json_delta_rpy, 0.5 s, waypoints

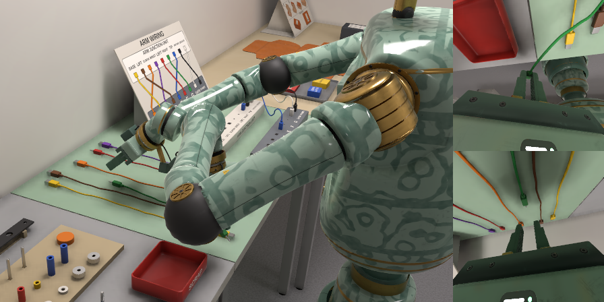R 675 15 66, 71 -1 -70, 1 100 0, 23. L 322 179 92, -32 14 -94, -41 -91 0, 11. Base. Camera 11 1047 729, 30 -84 -45, -92 -37 7

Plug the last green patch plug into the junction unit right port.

{"right": {"position": {"x": -13.9, "y": 2.8, "z": -51.4}, "rotation": {"roll": -0.2, "pitch": -0.1, "yaw": -1.8}}, "left": {"grip": 0.00}}
